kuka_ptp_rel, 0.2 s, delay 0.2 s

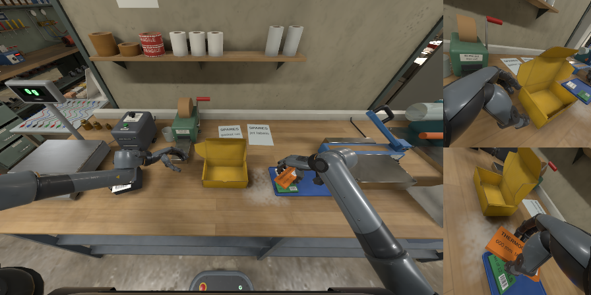R joints -3 39 -1 120 54 -76 -20, 495 -289 983, -1 -1 -100, 77 64 -1, 53, tips 17 10 123, 27 79 124, 6 79 124, -15 79 121. L joints 54 75 -95 93 18 27 113, 559 186 992, -19 -77 -62, -97 24 -1, 58, tips 16 -9 124, 27 -84 125, 6 -84 124, -16 -84 121. Torso joints 779. Base. Head 0 46. Camera 131 0 1536, 70 0 -72, 0 -100 0

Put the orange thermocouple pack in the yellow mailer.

R: PTP_REL {A1 -0.46, A2 -3.48, A3 -4.96, A4 2.70, A5 -11.55, A6 -0.95, A7 10.93}
R: GRIP(37.7)
L: PTP_REL {A1 -0.03, A2 0.05, A3 0.03, A4 0.07, A5 0.01, A6 -0.01, A7 -0.03}
L: GRIP(57.7)
